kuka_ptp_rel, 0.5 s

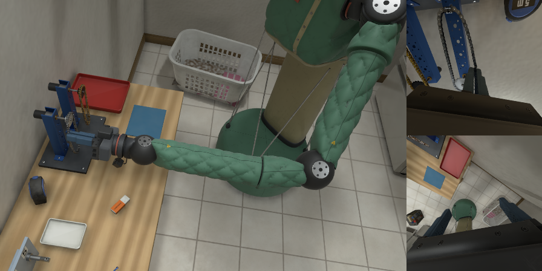R joints 127 64 -107 112 -70 99 -133, 667 -378 444, 0 0 -100, 0 -100 0, 110. L joints 57 25 -65 78 -34 0 -106, 1028 -42 158, 70 -71 3, 67 67 32, 4. Torso joints 668. Camera 1206 612 1032, -45 -41 -79, -78 62 12

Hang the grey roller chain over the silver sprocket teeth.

L: PTP_REL {A1 0.48, A2 0.19, A3 -0.78, A4 0.13, A5 0.50, A6 -0.36, A7 0.49}
L: GRIP(0.1)
